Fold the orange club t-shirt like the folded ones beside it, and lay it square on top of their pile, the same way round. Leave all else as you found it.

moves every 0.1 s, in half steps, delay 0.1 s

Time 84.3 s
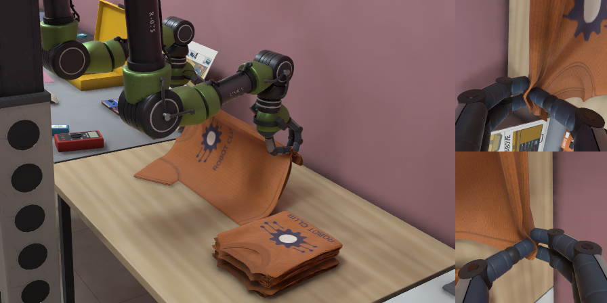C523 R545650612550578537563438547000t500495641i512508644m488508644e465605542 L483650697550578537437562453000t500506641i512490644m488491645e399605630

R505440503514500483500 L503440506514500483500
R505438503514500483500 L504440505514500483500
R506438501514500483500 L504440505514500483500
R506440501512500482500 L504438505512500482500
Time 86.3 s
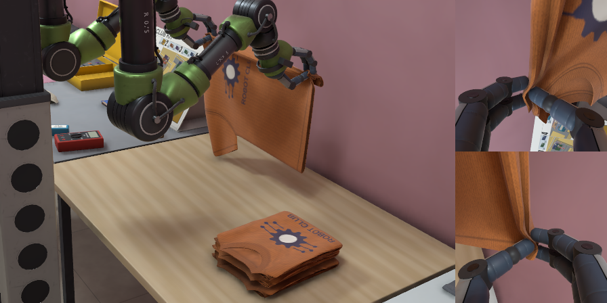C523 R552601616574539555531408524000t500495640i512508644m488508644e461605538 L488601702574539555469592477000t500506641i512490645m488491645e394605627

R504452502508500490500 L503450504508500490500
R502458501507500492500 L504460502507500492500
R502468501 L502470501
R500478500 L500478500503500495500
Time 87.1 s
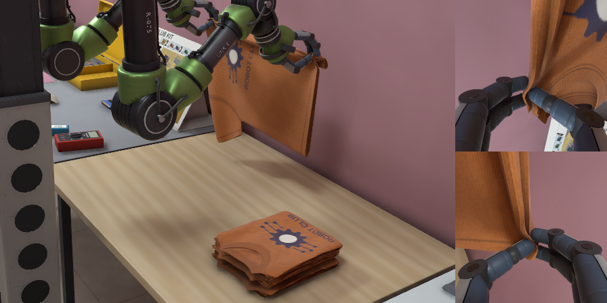C523 R553592617576531557525405519000t500495640i512508644m488508644e462605540 L490592703576531556475595481000t500506641i512490645m488491645e396605628

L498498499
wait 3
R497502496499500502500 L496502498
R496504495 L496504495499500502500
R490512492498500504500 L490512492498500504500
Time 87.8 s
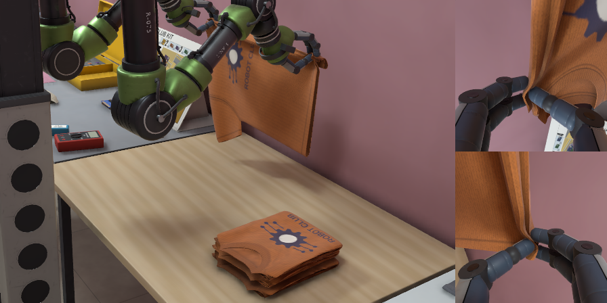C523 R553592617576532557525405519000t500495640i512508644m488508644e462605540 L490592703576531556475595481000t500506641i512490645m488491645e396605628

R488518489497500505500 L487520491497500505500
R483526486496500507500 L482528488496500507500
R480532482495502509500 L479534484495500509500
R475538479493502508500 L474538481493500508500
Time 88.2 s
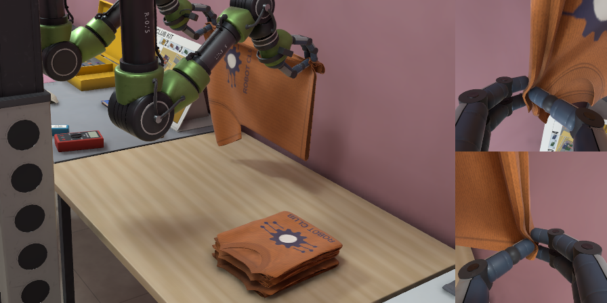C523 R551595616575535556528406521000t500495640i512508644m488508644e461605539 L488595701575535556472594480000t500506641i512490645m488491645e395605627

R471542477492500510500 L471540477493500508500
R466542474493500508500 L466542474493500508500
R464542471493500508500 L463540473495500509500
R462540470493500508500 L461540472495500509500
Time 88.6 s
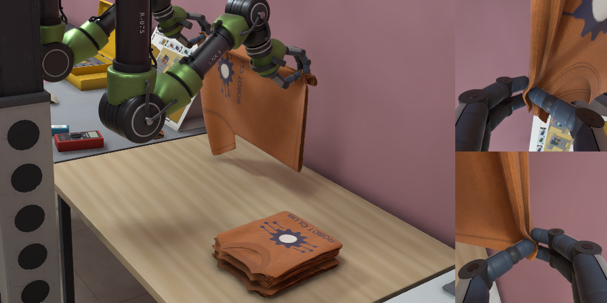C523 R546602613574540554533409524000t500495640i512508644m488508644e457605535 L483602698574540554468592476000t500506641i512490645m488491645e391605624

R460540469495500509500 L459538471495500509500
R460538469495500509500 L457538470493500508500
R458538468496500507500 L457538470493500508500
R457536467494500506500 L456538469494500506500
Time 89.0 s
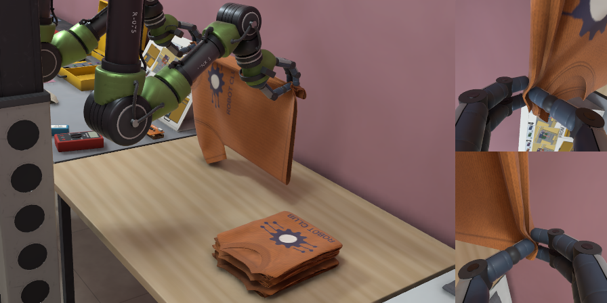C523 R540609608572545553537411527000t500495640i512508644m488508644e451605529 L477608693572545553464589474000t500506641i512490645m488491645e385604618

R455536466494500506500 L457538467494500506500
R455536466493500508500 L455536466494500506500
R455536466493500508500 L455536466495500509500
R457536467493500508500 L456536469495500509500
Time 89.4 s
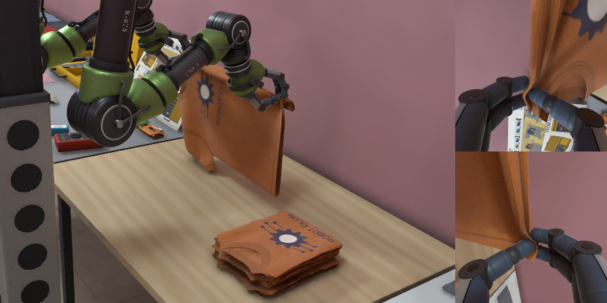C523 R533615603570550552540413529000t500495640i512508644m488508644e445603523 L470615688570549552460587471000t500506641i512490645m488491645e378603612

R457536467493500508500 L456536469495500509500
R458538468496500507500 L456538469493500508500
R458538468495500509500 L456538469493500508500
R458540468495500509500 L457540470493500508500
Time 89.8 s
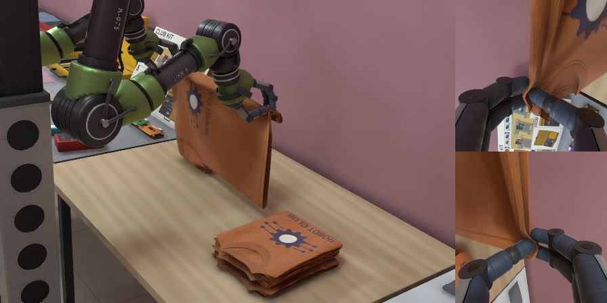C523 R526621598568554550544416532000t500495640i512508644m488508644e440601517 L463621683568554550456584468000t500506641i512490645m488491645e372600607

R459540471492500510500 L459540471492500510500
R459540471491500511500 L459542471492500510500
R461542472491500511500 L461540472491500511500
R461542472491500511500 L461542472491500511500
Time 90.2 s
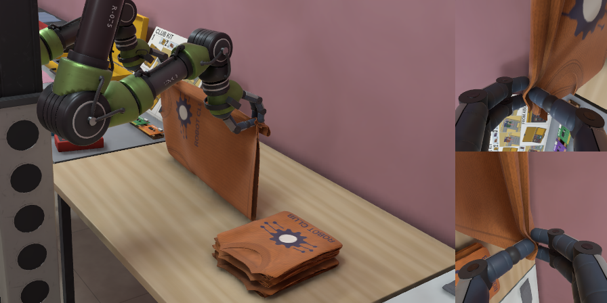C523 R520627593565560548548420535000t500495640i512508644m488508644e435598511 L457628678565559548452581465000t500506641i512490645m488491645e367598602

R462542470491500511500 L461542472491500511500
R462542470491500511500 L461542472491500511500
R462542470491500511500 L461542472491500511500
R461542472491500511500 L463542473493500512500
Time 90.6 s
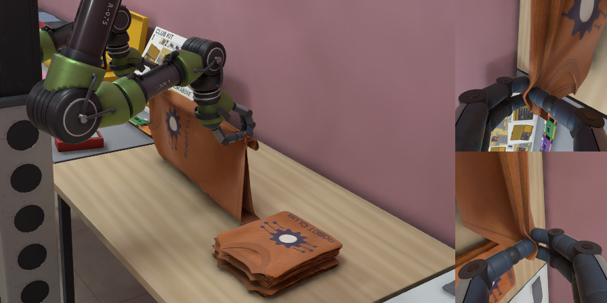C523 R514634588561565545553424539000t500495640i512508644m488508644e432596507 L450635674561565545447576461000t500506641i512490645m488491645e363595598

R461542472491500511500 L463542473493500512500
R463542473491500511500 L463542473491500511500
R463542473491500511500 L463542473491500511500
R463544473491500511500 L463544473491500511500
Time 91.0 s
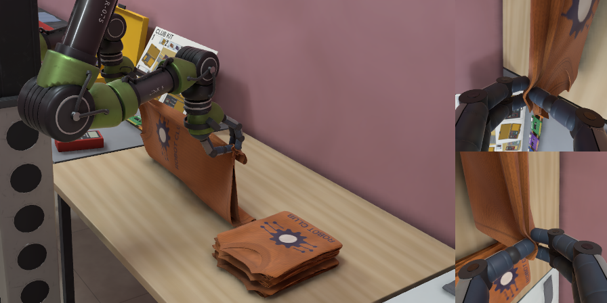C523 R507641584557571542557430542000t500495640i512508644m488508644e430593503 L444641669557571542443571458000t500506641i512490645m488491645e360593595

R463544473491500511500 L463544473491500511500
R463544473491500511500 L463544473491498511500
R463542473491500511500 L463544473491498511500
R463544473491500513500 L463544473491500513500
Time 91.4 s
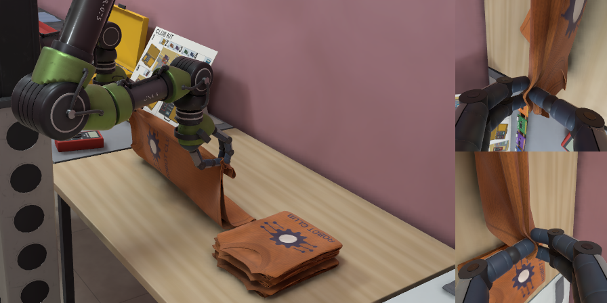C523 R501649579552576538562435545000t500495640i512508644m488508644e429591500 L438649665552576539439565455000t500506641i512490645m488491645e358591592

R463542473491500513500 L463542473491500513500
R463544473490500515500 L463544473490500515500
R465542472491500513500 L462544474491500513500
R465544472490500515500 L463544475491500513500
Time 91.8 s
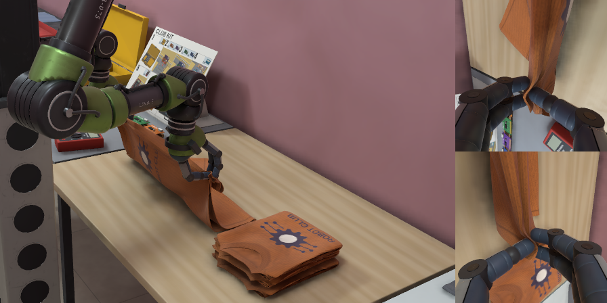C523 R495656575546582534566442548000t500495640i512508644m488508644e428590497 L432656660546582535434558452000t500506641i512490645m488491645e357589590

R463544473490500515500 L462544474491500513500
R463544473490500515500 L464544474490500515500
R463544473491500513500 L464544474490500515500
R464544474491500513500 L464544474490500515500
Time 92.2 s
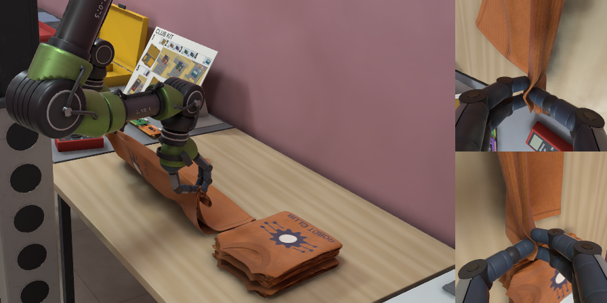C523 R489663570540587530570450551000t500495640i512508644m488508644e428589496 L426663656540586530430550449000t500506641i512490645m488491645e356588588

R464546474491500513500 L464546474490500515500
R466546474490500515500 L464546474490500515500
R466546474488500514500 L465546476491500513500
R468546475488498514500 L467546477491500513500
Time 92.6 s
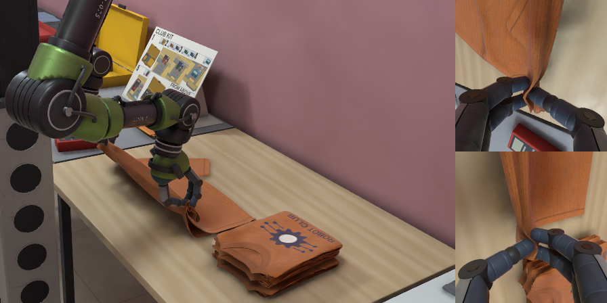C523 R483670566533591525573458553000t500495640i512508644m488508644e428589495 L420671651533591525427542446000t500506641i512490645m488491645e356588588

R467548477491498513500 L467548477491500513500
R469548478491500513500 L469548478491500513500
R470548479491500511500 L469548478491500511500
R472544480491500511500 L472544480491500511500
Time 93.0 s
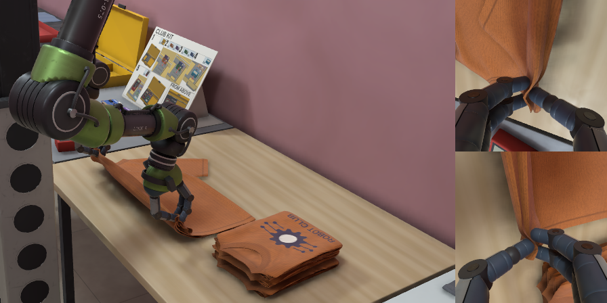C523 R478678562527594520576467556000t500495640i512508644m488508644e430589495 L415678647527594520424534444000t500506641i512490645m488491645e357588588

R476542482492500510500 L476542482492500510500
R479536484493500508500 L480536487492500510500
R483530486495500509500 L482532488
R487522491 L487522491495500504500
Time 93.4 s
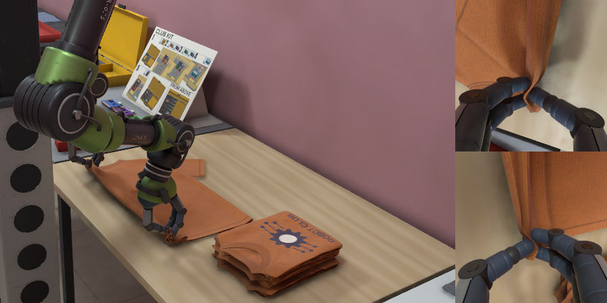C523 R474685559522596516577473557000t500495640i512508644m488508644e431590495 L411685645522596516422527443000t500506641i512490645m488491645e359589589

R492514493 L489516494498500504500
R495508497 L495508497
R498504499497500501500 L498504499499500502500
hold
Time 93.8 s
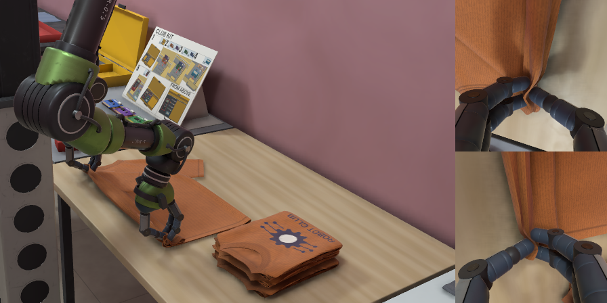C523 R472687558520597515578475557000t500495640i512508644m488508644e431590496 L409688643520597515422525443000t500506641i512491645m488491645e359590589

hold
R500500500500500500500
hold
hold
